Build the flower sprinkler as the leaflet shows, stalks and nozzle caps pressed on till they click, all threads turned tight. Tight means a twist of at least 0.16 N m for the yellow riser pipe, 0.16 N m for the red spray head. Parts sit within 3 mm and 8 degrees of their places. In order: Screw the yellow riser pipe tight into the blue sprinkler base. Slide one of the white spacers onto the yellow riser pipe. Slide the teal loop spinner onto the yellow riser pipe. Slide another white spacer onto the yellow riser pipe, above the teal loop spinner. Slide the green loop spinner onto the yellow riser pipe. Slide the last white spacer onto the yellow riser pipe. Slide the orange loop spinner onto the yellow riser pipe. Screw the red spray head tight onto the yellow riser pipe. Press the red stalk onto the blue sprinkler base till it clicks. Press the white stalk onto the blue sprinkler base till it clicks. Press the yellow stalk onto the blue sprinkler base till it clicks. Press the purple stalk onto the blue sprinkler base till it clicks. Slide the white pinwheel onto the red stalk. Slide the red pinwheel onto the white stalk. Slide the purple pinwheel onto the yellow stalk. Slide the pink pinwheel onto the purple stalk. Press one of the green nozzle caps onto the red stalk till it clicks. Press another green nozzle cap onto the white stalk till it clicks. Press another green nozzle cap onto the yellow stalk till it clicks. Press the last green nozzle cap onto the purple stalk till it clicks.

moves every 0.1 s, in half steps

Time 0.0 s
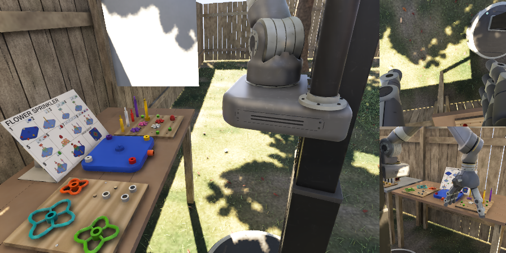C525 R612577555500600500458500409152t500408676i530590678m500590678r470590678e559457489

hold
B500500496
B500500487
B500500474
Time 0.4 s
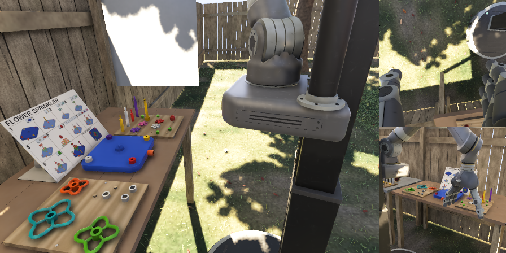C525 R614577555500600500456500410152t500408676i530590678m500590678r470590678e560458489

R502500499 B500500462
R504500499 B500500451
B500500442
B500500434
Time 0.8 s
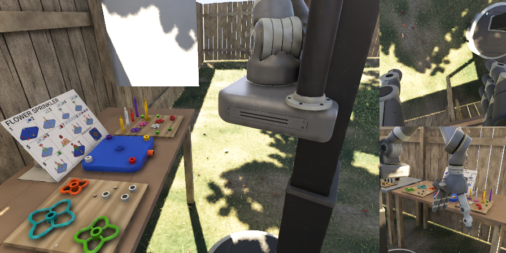C525 R636577547500600500444500417152t500408676i530590678m500590678r470590678e573458490

R501500498 B500500430
B500500427
B500500426
B500500427
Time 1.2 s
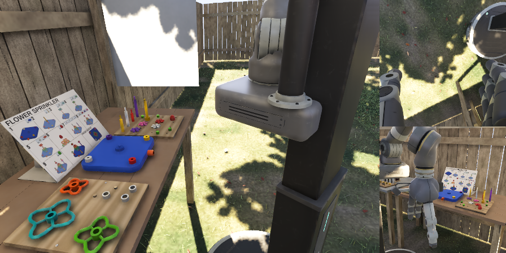C525 R669577526500600500425500434152t500408676i530590678m500590678r470590678e591458488

B500500431
B500500438
B500500446
B500500455
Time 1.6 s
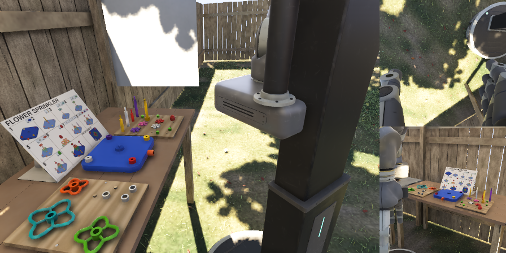C525 R689577507500600500414500449152t500408676i530590678m500590678r470590678e607458482

B500500465
R499498502 B500500478
B500500491
R497500503 B506500499
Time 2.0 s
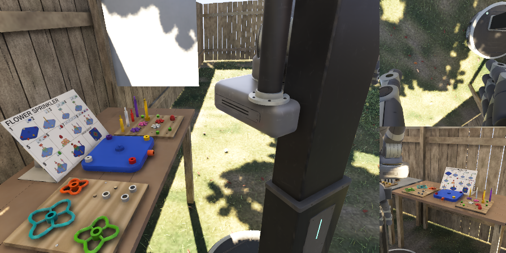C525 R695577500500600500411500454152t500408676i530590678m500590678r470590678e612458480

B518500501
B532500501
B544500501
B553500501
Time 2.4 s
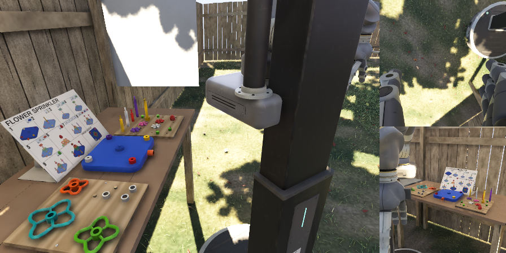C525 R687577515500600500411500454152t500408676i530590678m500590678r470590678e606458491

B558500501
B559500500
B557500500
B553500500
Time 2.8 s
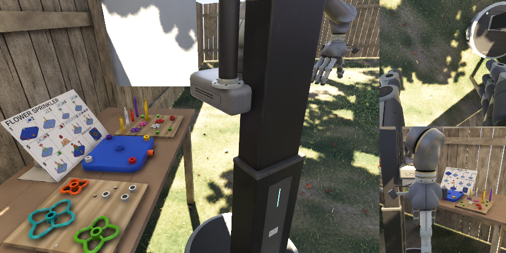C525 R675577538500600500411500454152t500408676i530590678m500590678r470590678e594458514

B545500501
B534500500
B521500500
B508500501
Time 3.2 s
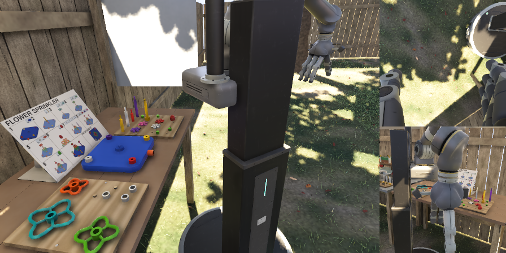C525 R669577550500600500411500454152t500408676i530590678m500590678r470590678e587458528

B500500507
B499500518
B500500530
R494500507 B500500541
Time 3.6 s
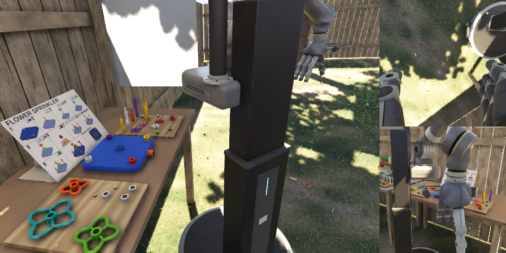C525 R663577557500600500415500448152t500408676i530590678m500590678r470590678e583458530

B500500551
B500500559
B500500565
R498500501 B500500571
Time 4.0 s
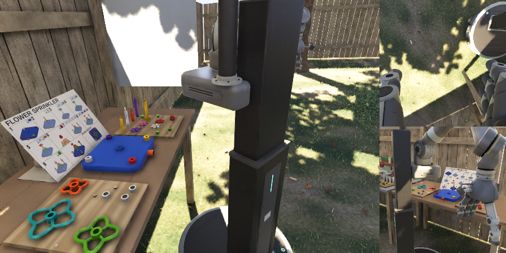C525 R641577577500600500426500433152t500408676i530590678m500590678r470590678e569458535

B500500574
B500500575
B500500575
B500500573
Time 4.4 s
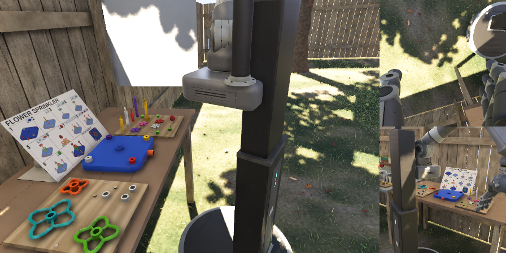C525 R610577595500600500443500418152t500408676i530590678m500590678r470590678e549458538

B500500569
B500500562
B500500554
B500500546
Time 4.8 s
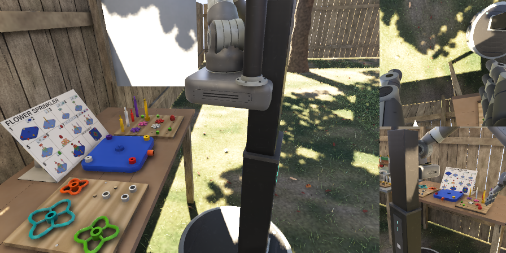C525 R583577605500600500460500409152t500408676i530590678m500590678r470590678e533458537

R502500501 B500500536
B500500525
R502500499 B500500513
R504498499
